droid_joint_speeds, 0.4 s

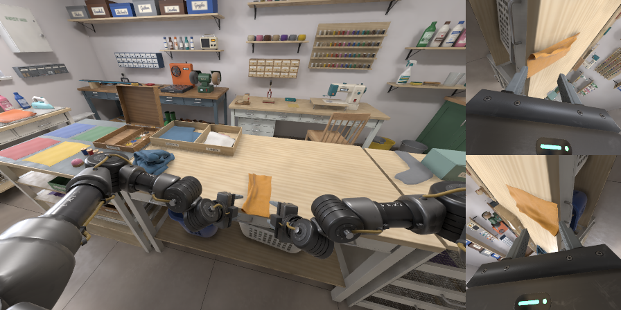R joints 85 24 -106 126 -46 -62 68, 520 -41 938, 69 39 -60, -65 -1 -76, 60. L joints 78 35 -100 130 -39 -62 52, 520 87 938, 70 -39 -59, 65 0 76, 60. Torso joints 737. Base. Camera 138 20 1451, 80 19 -57, 23 -97 0

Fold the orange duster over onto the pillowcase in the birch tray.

[-0.43, 0.04, -0.41, -0.28, 2.29, -0.10, -2.16, 0.45, -0.73, 0.00, 0.06, -0.28, 1.82, 0.03, -2.06, 0.45, 0.001, 0.000, 0.000, 0.000]
